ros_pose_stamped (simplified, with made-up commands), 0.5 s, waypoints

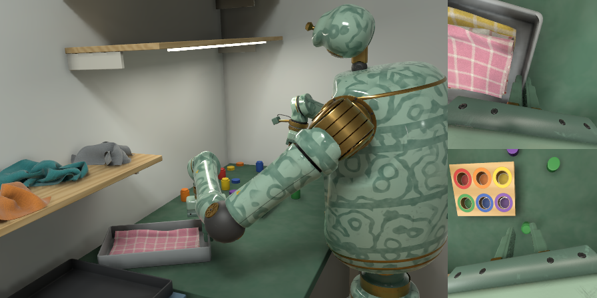R 373 -355 139, 24 5 -97, 18 -98 -1, 30. L 473 96 30, 0 0 -100, -86 -50 0, 5. Base. Camera -109 1133 579, 43 -87 -24, -90 -43 -5
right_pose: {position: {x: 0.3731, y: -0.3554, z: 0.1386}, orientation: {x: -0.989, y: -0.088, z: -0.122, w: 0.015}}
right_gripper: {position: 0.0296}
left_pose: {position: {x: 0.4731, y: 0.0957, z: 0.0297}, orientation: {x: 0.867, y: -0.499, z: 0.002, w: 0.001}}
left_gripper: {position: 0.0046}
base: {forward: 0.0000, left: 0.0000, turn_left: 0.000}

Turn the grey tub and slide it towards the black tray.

right_pose: {position: {x: 0.3731, y: -0.3552, z: 0.1387}, orientation: {x: -0.989, y: -0.088, z: -0.122, w: 0.014}}
left_pose: {position: {x: 0.4596, y: 0.1630, z: 0.0293}, orientation: {x: 0.782, y: -0.623, z: 0.002, w: 0.001}}
left_gripper: {position: 0.0000}
base: {forward: 0.0001, left: 0.0001, turn_left: 0.000}
